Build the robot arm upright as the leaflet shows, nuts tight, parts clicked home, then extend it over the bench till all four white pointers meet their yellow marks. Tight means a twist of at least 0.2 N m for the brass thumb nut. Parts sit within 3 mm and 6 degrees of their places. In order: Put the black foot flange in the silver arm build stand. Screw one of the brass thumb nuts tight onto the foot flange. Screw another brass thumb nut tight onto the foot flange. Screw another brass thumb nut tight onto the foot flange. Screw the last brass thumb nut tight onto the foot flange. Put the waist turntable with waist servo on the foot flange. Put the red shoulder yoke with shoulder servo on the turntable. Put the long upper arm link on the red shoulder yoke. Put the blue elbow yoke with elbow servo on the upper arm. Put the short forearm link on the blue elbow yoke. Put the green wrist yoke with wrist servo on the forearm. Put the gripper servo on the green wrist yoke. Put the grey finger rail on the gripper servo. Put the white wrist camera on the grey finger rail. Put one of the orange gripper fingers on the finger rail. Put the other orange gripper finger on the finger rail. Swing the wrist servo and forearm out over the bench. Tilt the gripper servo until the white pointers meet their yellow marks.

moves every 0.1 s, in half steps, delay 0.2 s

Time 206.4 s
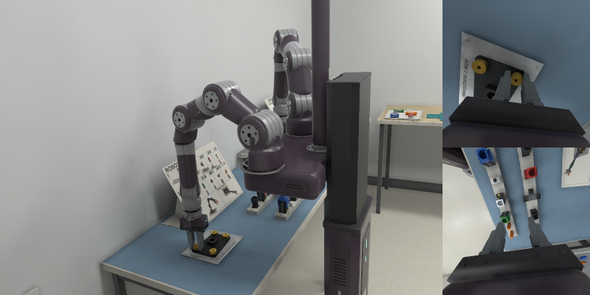C517 R561631656500600500415500553048e565509630 L463687552499600500409499542025e470561546

L504500499502614500500
L504500499502614498500
L504500499502614498500
L504500499502610498500
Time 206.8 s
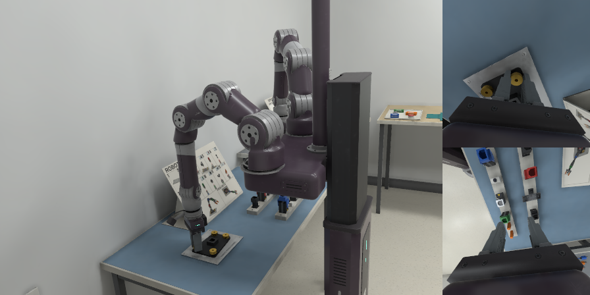C517 R561631656500600500415500553048e565509630 L463687552499600500471500596025e470561546

L504500499502574500500
L504500499502532500500
hold
hold
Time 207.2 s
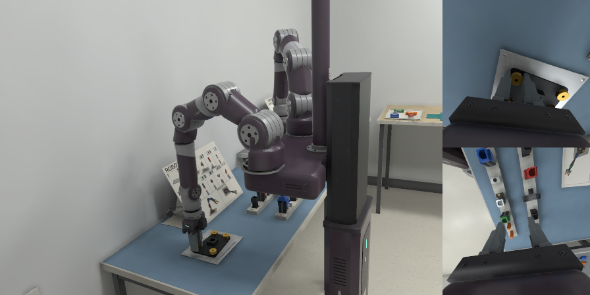C517 R561631656500600500415500553048e565509630 L463687552499600500542501591025e470561547

L504500499502452498511
L504500499500406500500
L504500499500388500500
L502498500500386500500
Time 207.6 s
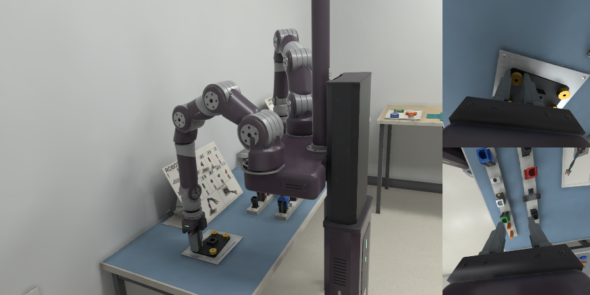C517 R561631656500600500415500553048e565509630 L463687552500600500534500594027e470561546

L500498498500386500500
L500500498500390500500
L502500498500390500500
L502498498500388500500
